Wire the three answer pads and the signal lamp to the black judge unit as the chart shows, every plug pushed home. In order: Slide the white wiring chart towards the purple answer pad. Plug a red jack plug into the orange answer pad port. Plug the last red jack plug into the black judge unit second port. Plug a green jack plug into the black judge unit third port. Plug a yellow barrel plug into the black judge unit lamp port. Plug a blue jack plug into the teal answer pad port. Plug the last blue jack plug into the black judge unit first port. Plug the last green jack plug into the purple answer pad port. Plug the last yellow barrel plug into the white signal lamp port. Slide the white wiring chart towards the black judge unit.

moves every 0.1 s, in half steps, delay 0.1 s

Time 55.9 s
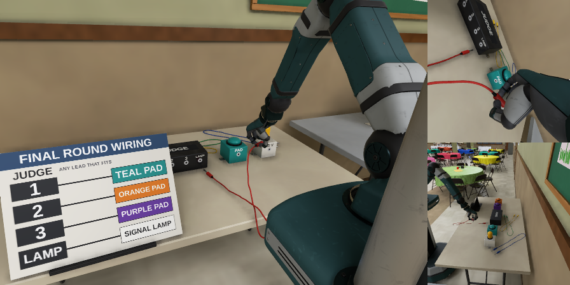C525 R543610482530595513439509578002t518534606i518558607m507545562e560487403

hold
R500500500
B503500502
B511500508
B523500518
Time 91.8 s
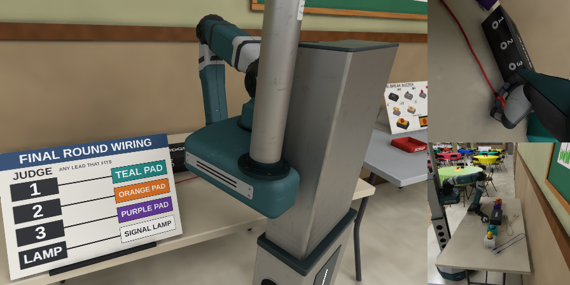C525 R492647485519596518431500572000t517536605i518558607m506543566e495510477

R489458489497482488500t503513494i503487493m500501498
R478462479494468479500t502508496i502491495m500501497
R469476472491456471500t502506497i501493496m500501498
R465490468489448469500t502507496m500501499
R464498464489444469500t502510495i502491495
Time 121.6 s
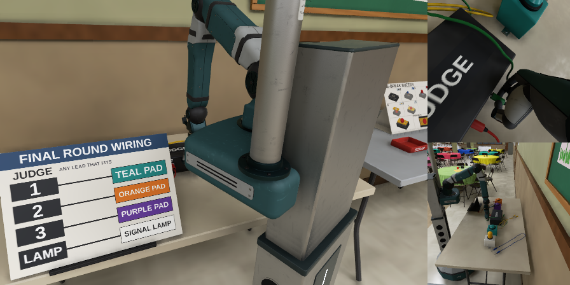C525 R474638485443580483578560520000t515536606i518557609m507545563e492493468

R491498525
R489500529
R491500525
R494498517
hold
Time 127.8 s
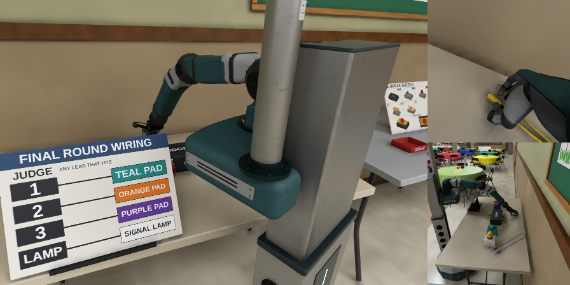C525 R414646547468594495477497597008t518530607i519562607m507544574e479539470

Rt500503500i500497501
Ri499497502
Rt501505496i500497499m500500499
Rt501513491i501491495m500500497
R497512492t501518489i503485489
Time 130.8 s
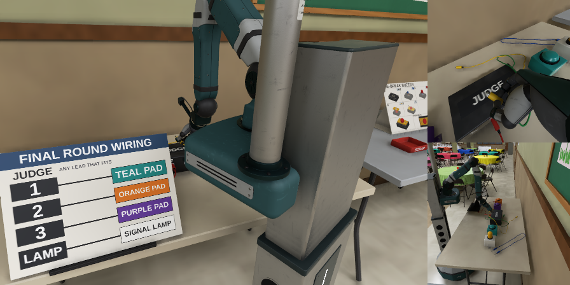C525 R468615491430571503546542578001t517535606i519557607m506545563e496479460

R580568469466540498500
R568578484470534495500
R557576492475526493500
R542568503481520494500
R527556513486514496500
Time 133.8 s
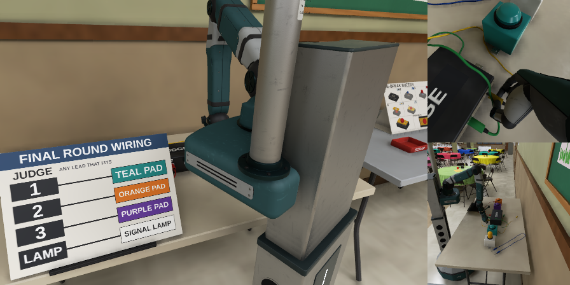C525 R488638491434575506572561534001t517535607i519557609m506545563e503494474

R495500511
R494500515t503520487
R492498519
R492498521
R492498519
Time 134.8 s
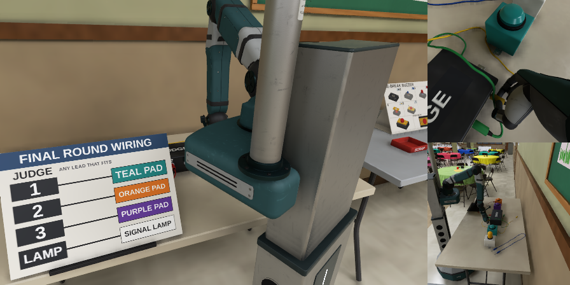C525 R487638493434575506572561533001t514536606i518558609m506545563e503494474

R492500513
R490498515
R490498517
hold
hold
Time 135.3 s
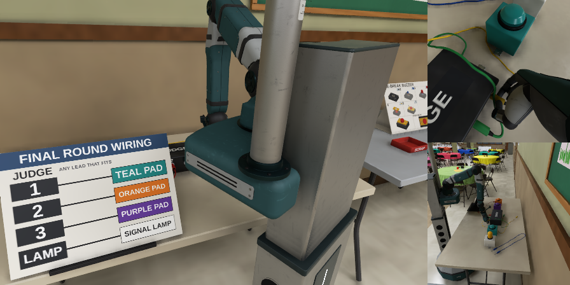C525 R487638494434575505572561533001t514536606i518558609m506545563e503494474

R495500509t506519489
R498500502t505512493i503487491m500499503
R498500500t504501500i501499497m500499506
R498498498t503493502i499507499m500499509
R504488496500500500500t502492502i499508499m500499507
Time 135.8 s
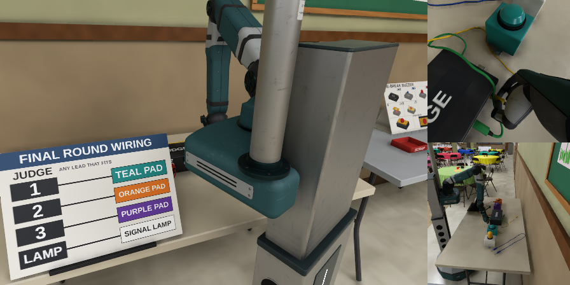C525 R487638493434575506572561533001t515535606i518558608m506544565e503494474

R509478493500502500500t502492502i499508500m500500505
R513464487t502495499i500503500
R514456483500502500500m500500502
R512454481500502500500t500500499i500499500
R510460481t499502500
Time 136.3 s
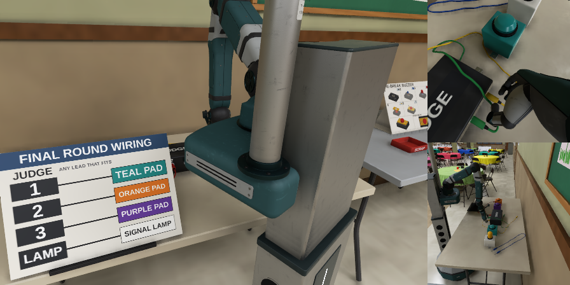C525 R490631491434575507573561533014t518526607i518566607m506544573e505487471

R505474489
hold
R498500500
hold
R502498502
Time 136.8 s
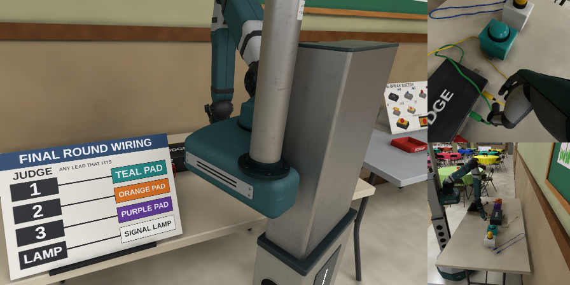C525 R491626489434575507573561532012t518528607i518566607m506543574e507482467

R514484518502500498500
R530468538504500498500
R546454557508498497500
R556448571509496495500
R564448578509492491500
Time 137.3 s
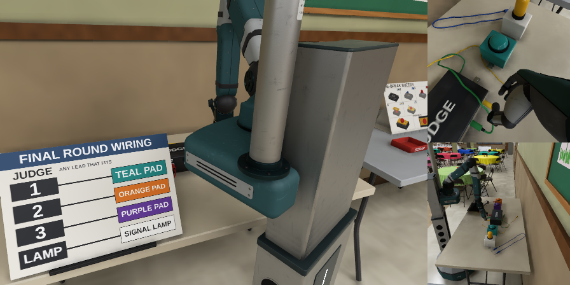C525 R496620495435576509574558534012t518528607i518566607m506543574e512477466

R567454580509490491500
R571462584511486489500
R575470585512484487500
R579480585510480485500
R579488583510476483500
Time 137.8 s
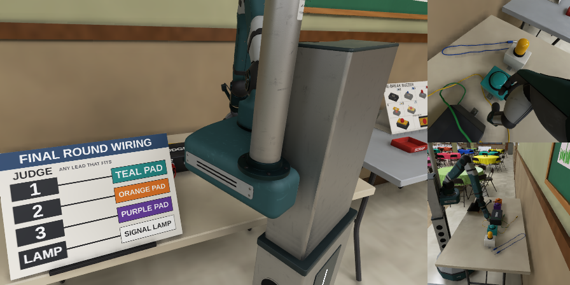C525 R513609516442581510574548547012t518528607i518566607m506543574e526472463

R581498586508472481500
R579506583508470479500
R579510583508470479500
R579508581509470477500
R578508579507470477500
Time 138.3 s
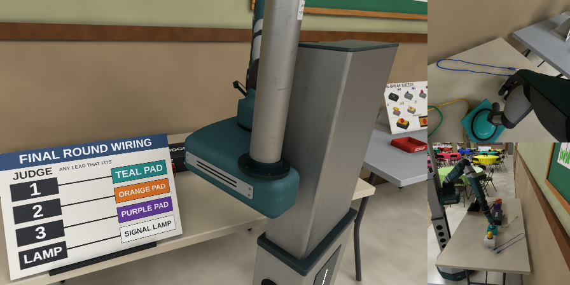C525 R533609538455589503567532567012t518528607i518566607m506543574e536479469

R576510577507468477500
R572512575507468477500
R573516571507470477500
R573526567505470476500
R574538561505470474500
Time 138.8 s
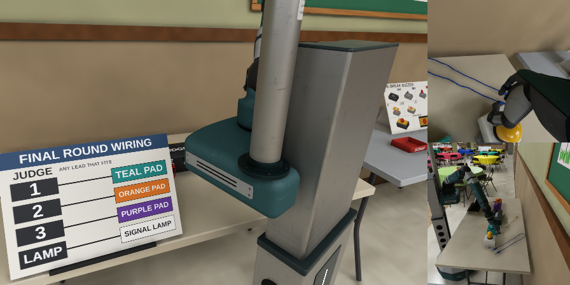C525 R553612557474597497550516585012t518528607i518566607m506543574e544491476

R573552552505470474500
R572564542505472474500
R565570531504476478500
R556572520504482480500
R545564513504486484500
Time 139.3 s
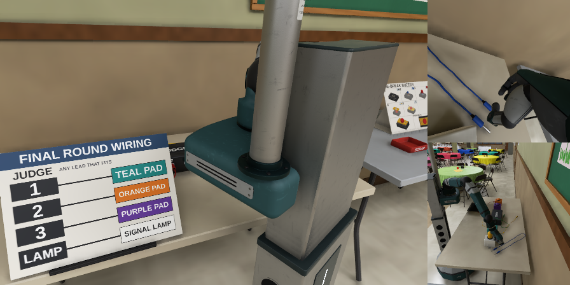C525 R572626570497600495529506595012t518528607i518566607m506543574e552512482

R535554508503488488500
R520532504
R506514499500498496500
hold
R500500498500500500500
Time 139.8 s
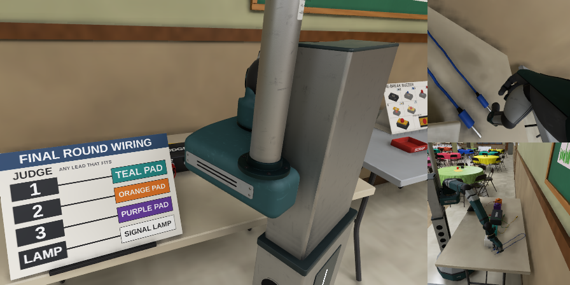C525 R580637572506600496521502598012t518528607i518566607m506543574e555524483

R498502502
R485514504502498500500
R473530505504496498500
R471540507
R477542505502496500500
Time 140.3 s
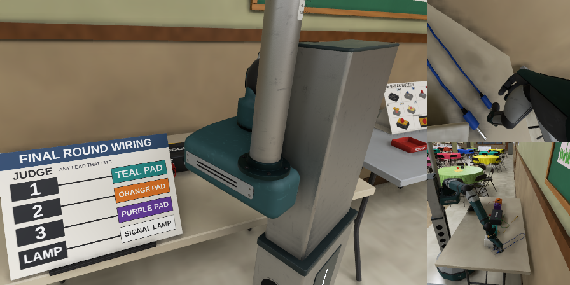C525 R578640573507600498520501598012t518528607i518566607m506543574e554526484

R488536503
R494528499
R498516500
hold
hold
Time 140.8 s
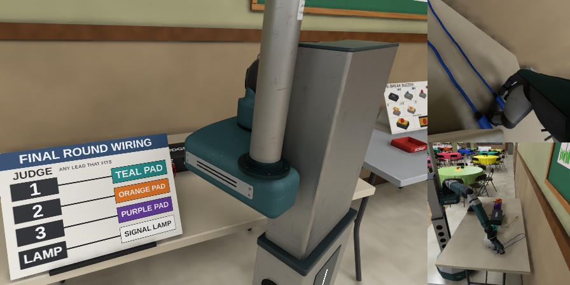C525 R575648573507600499518500598011t517528607i518565607m506543574e552534484

Rt500504500i500496501
hold
Ri500496501
Rt500503500i500495501
hold
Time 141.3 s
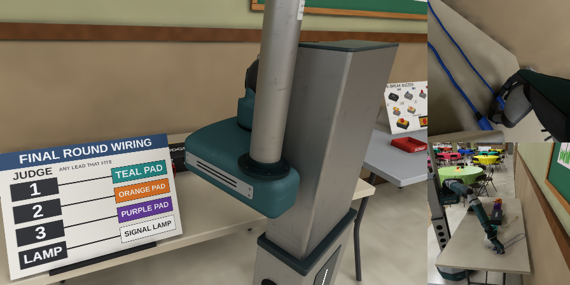C525 R575648574507600499518500598006t517531607i518562607m506543574e552534484

Rt500502500i500495500
Rt501505497i501495497m500500499
Rt502512493i503489493m500500497
Rt503518489i504484489
Rt502516491i502485491m500500497
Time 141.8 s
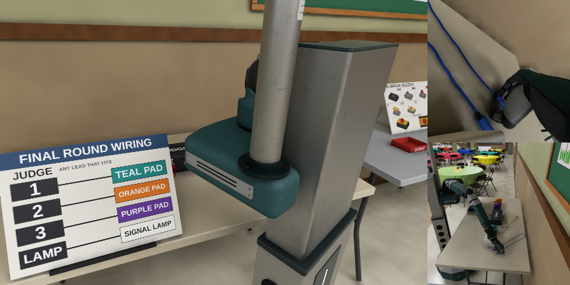C525 R575648574507600499518500598002t518534606i519558606m506543573e552534484

Rt502517491i502483491m500500497
Rm500500497
Rm500500497
R502500498m500500497
R500482498
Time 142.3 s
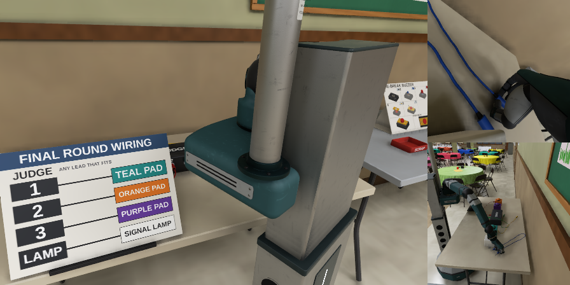C525 R574648574507600499518500598000t517535605i519557607m507543568e552534484

R496462500498496498500t503517490m500500497
R468446500495484493500
R436446499491470487500
R405452499488456483500i504483489m500501498
R390462498486448478500
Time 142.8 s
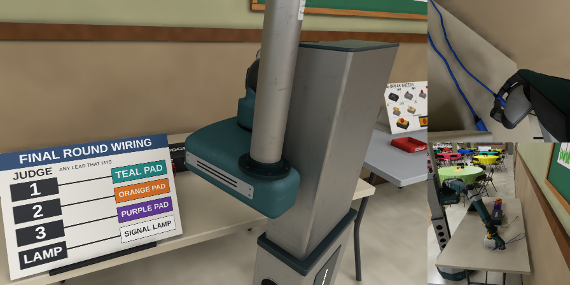C525 R568639573512599497508502600000t517535605i519557607m507544564e549524485

R382466495484444478500
R380468494486442478500
R380468497486442478500
R378468494488440479500
R380468493490440479500
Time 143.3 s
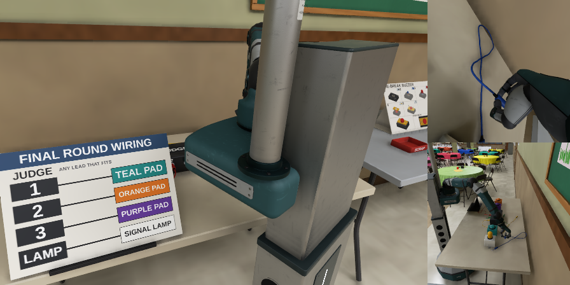C525 R540630572533594497461517590001t517535605i519557607m507545563e534514485

R383468485490440479500
R391468468490440479500
R401468447491438477500
R424470421492442479500
R449472400494448481500
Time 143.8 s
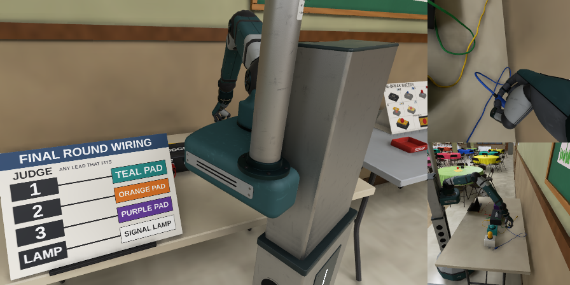C525 R513621566550586513425535556001t517535605i519557607m507545563e519505482

R475476386496458483500
R493480382495466487500
R507486380495470487500
R511488381495472489500
R515488381497474490500
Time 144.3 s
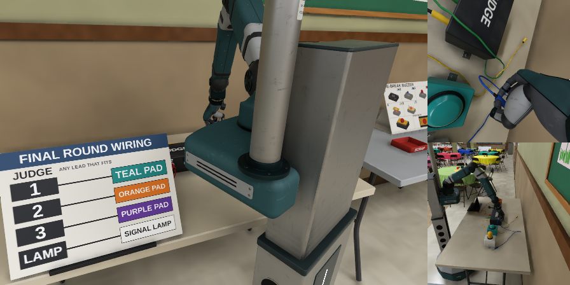C525 R506615539553579530415548523000t517535605i519557607m507545563e514485472

R518488379497474490500
R524492380495472489500
R531502385491472487500
R546520396488472485500
R560538414482474484500
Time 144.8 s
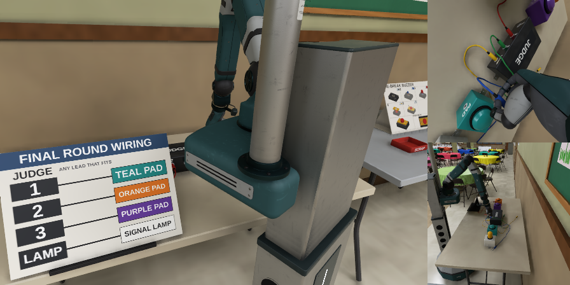C525 R511613509552575541418557500000t517535605i519557607m507545563e514473462

R572556448477480485500
R579570477473486487500t504516491
R579574499473492491500
R572570508477494493500
R553562516482494496500
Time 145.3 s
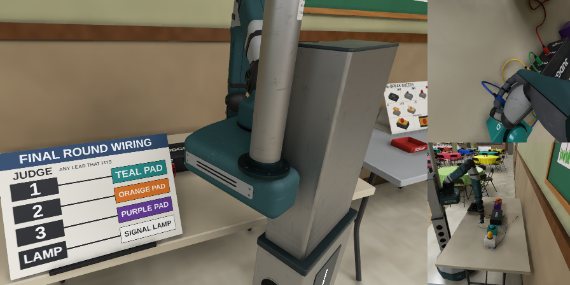C525 R528627496554577535426563475001t518535606i519557607m507545563e522482471

R532552520486496498500
R511536525492496499500
R497520526
R492508517
hold
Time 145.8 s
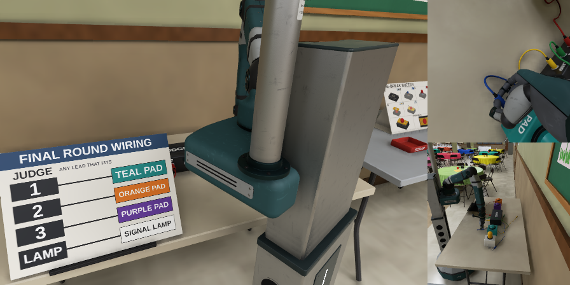C525 R536639502554579529429561465001t518535606i519557607m507545563e527494479

R500500500
hold
hold
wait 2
R500498500
hold
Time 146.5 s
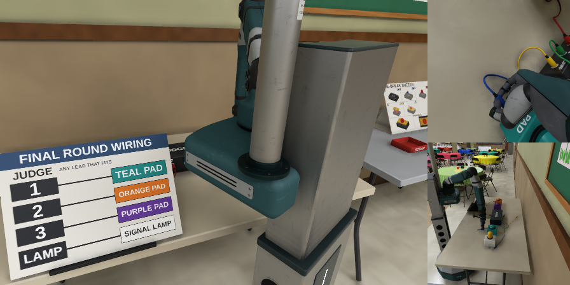C525 R535639502554579529429561466001t518535606i519557607m507545563e527494479

hold
hold
R498500502500498500500
R497498506498496500500
R495498509496494500500
R495498511
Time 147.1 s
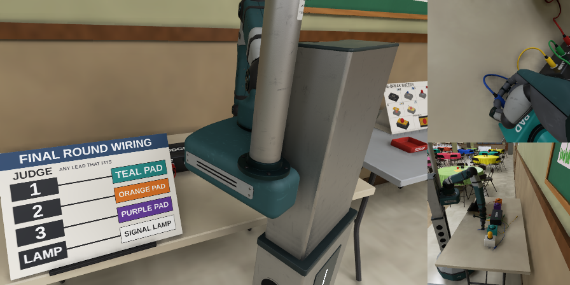C525 R535639503553579530429561464001t518535606i519557607m507545563e526494479

R495500511
R495500511
R495500511
R495500509
R497500508
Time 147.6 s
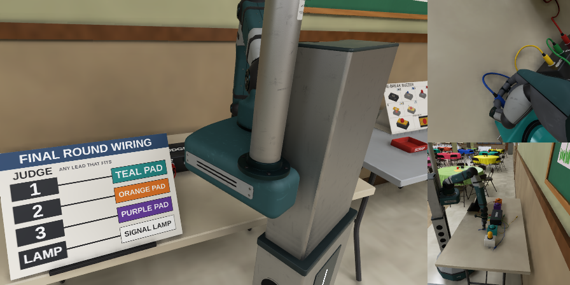C525 R533639506553580530430561462001t518535606i519557607m507545563e526495479

hold
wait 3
R500500504
R497500508
R495500511
R494500515
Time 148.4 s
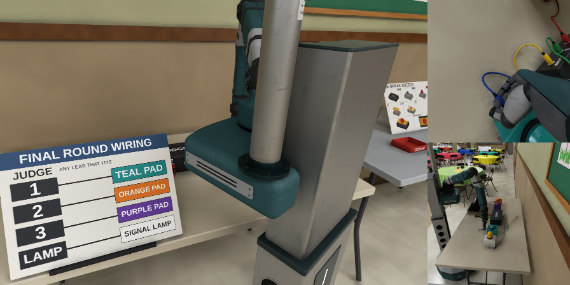C525 R533639507553580530430560462001t519535606i519557607m507545563e525495479

R494500515
R496498514
R497498512
hold
hold
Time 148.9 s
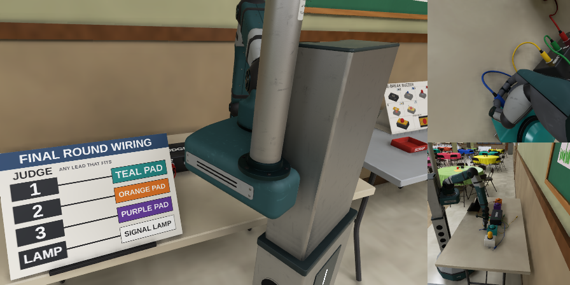C525 R532639509553580529430560462001t519535606i519557607m507545563e525496479

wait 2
R499500512
R498500514
R496498518
R494498521
R493500523
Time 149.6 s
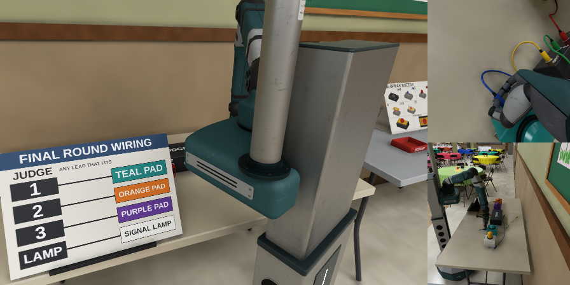C525 R532639509553580529430560462001t521535605i519557607m507545563e525496479

R493500523
R494500519
R496500516t499516492i504483488
hold
R496500514
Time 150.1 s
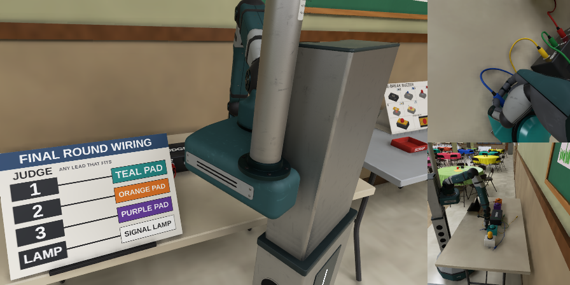C525 R531639512553580529430560462001t521535605i519557607m507545563e524497480

hold
Rt499515492i504484489
R499500510t499508497i502492496
R502498504500502500500t500499500i500499500
R502500500t500497501i500502500
R504500500t500496500i499503499
R502492496t498494500i499507500m500499503
R499482492t497495500i499507500m500499507
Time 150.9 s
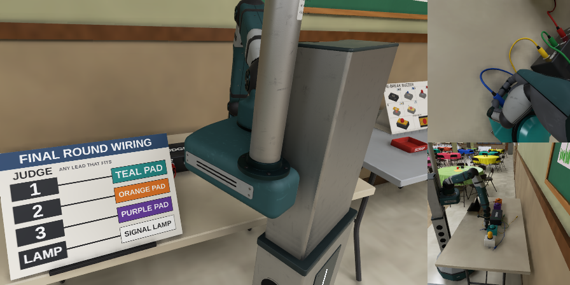C525 R531639512553580529430560463005t522532606i519559607m507545563e524497480

R498468486t497498501i499506501m500499508
R498458482i500502501m500500506
R500454480t499501500m500500505
R504456478i500499500
R506468485
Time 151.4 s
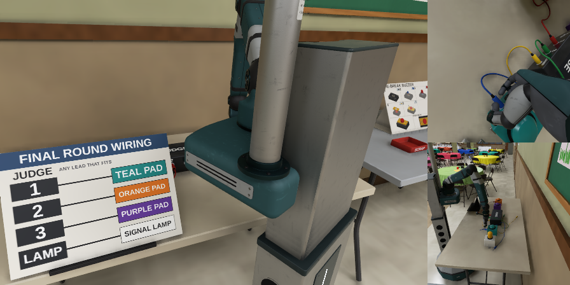C525 R531631508553580529430560463012t518528607i518567608m507543572e524489476

R505484492
hold
hold
R500496502502502500500t499499500i500501500
R505474511506516501500t498487502i498513500
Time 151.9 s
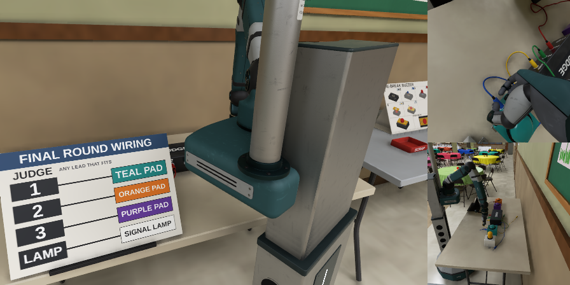C525 R532626506553580529430560463011t518528606i517566608m507543574e525485473

R512446521512532501500t497482510i498517509
R519422528518546504500t497485509
R522408535521554506500t498491507i500507507
R526408541523560509500i500503503
R531418544521562510500t500497502
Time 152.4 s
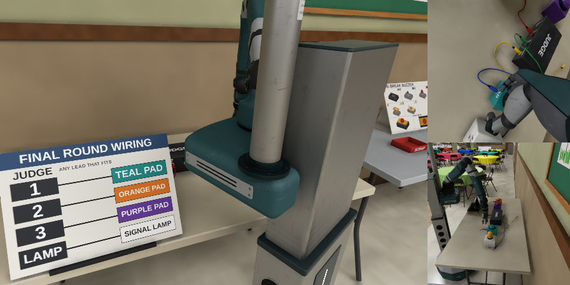C525 R535611512559578522421561493037t515511616i515583617m507543574e527474465

R539438551521562510500
R546458558519562512500t501499500
R553478564519562514500
R559496567519562514500
R566516572516562516500
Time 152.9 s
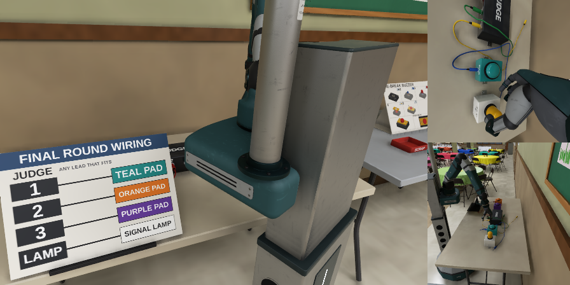C525 R545597524558582502427550547041t515508617i515585618m507543574e533469459

R570532578516562516500
R571542581516562516500
R573546581518560518500
R574548579518560518500
R572550579520558518500
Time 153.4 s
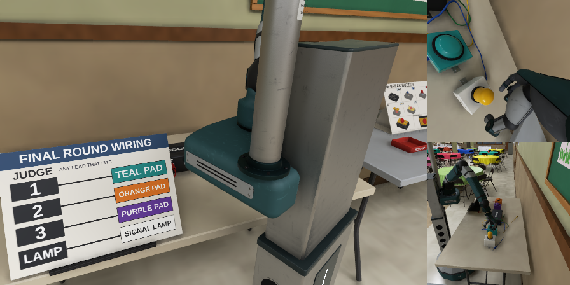C525 R562605543541590486460532586041t515508617i515585618m507543574e543482470

R564552576522558521500
R555554569522558523500
R540558559523556525500
R525562549523554525500
R508562537523550525500
